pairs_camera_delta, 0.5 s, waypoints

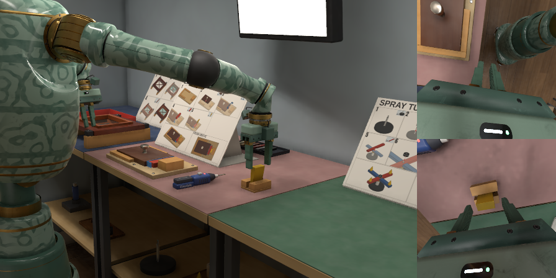R 150 71 1470, -1 98 22, 78 -13 61, 66. L -424 -55 1752, 21 97 -9, -83 13 -54, 15. Base. Camera 486, 1 -97 -23

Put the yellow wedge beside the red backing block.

R: position x=+0 y=+21 z=+4 rotation rx=+0.0 ry=-0.7 rz=-0.3 | L: position x=+0 y=+0 z=+0 | base forward=+0 left=+0 turn_left=+0.0
